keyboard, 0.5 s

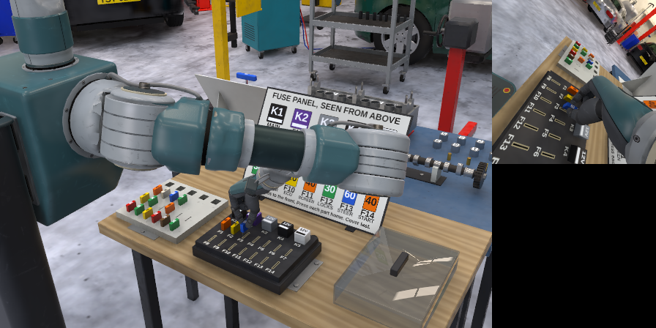R -30 675 989, -3 100 1, -79 -3 62, 0, tips 15 37 124, 16 56 126, 7 45 63, -10 42 56, -22 42 51. Base. Camera 1610, -2 47 88, 100 4 0

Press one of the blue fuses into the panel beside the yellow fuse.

> f8
